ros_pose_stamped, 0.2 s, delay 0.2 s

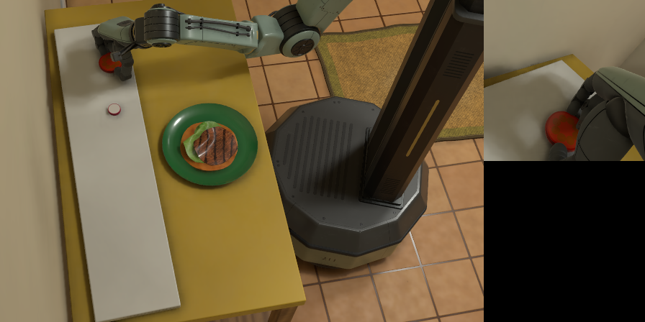R 670 223 12, 14 14 -98, 73 -69 1, 29, tips 23 23 129, 22 89 131, 8 52 90, -13 48 80. Camera 294 1211 1423, 2 -49 -87, -98 -17 8
pose: {position: {x: 0.6702, y: 0.2230, z: 0.0123}, orientation: {x: -0.913, y: -0.395, z: -0.092, w: 0.036}}
gripper: {position: 0.0289}
thumb: {thumb_x: 0.0229, thumb_y: 0.0227, thumb_z: 0.1291}
index: {index_x: 0.0220, index_y: 0.0893, index_z: 0.1306}
middle: {middle_x: 0.0078, middle_y: 0.0522, middle_z: 0.0896}
ring: {ring_x: -0.0134, ring_y: 0.0485, ring_z: 0.0797}

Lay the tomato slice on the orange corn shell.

pose: {position: {x: 0.6696, y: 0.2224, z: 0.0067}, orientation: {x: -0.914, y: -0.395, z: -0.090, w: 0.034}}
gripper: {position: 0.0118}
thumb: {thumb_x: 0.0218, thumb_y: 0.0296, thumb_z: 0.1283}
index: {index_x: 0.0229, index_y: 0.0822, index_z: 0.1285}
middle: {middle_x: 0.0078, middle_y: 0.0523, middle_z: 0.0843}
ring: {ring_x: -0.0134, ring_y: 0.0485, ring_z: 0.0750}
